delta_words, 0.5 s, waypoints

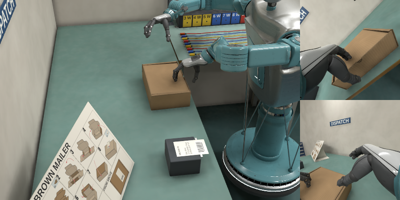R 31 787 1578, -5 60 -80, -90 -37 -22, 90, tips 16 -5 124, 21 99 125, 4 99 125. L 151 911 1400, -22 97 -1, 97 22 9, 70, tips 15 -5 124, 21 -87 126, 4 -92 125. Base. Camera 1753, -1 59 81, 100 1 0

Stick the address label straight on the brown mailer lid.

R left 1 down 1 tipaway 0 open 1t500501500i500500500m500500500 L left 6 up 36 near 8 tipnear 1 tipleft 8 close 2t500500500i500499500m500504500 B501500500
